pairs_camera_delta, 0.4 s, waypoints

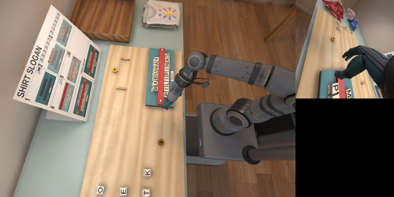R 99 16 685, -8 36 93, -67 67 -32, 48, tips 13 10 104, 20 70 105, 5 70 105. Base. Camera 739, 7 -37 -93

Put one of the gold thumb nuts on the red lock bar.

position x=-12 y=+114 z=-22 rotation rx=+2.7 ry=-17.1 rz=-44.6 grip=-3 thumb thumb_x=+0 thumb_y=+1 thumb_z=+0 index index_x=+0 index_y=-2 index_z=+0 middle middle_x=+0 middle_y=-2 middle_z=+0 | base forward=+0 left=+0 turn_left=+0.0
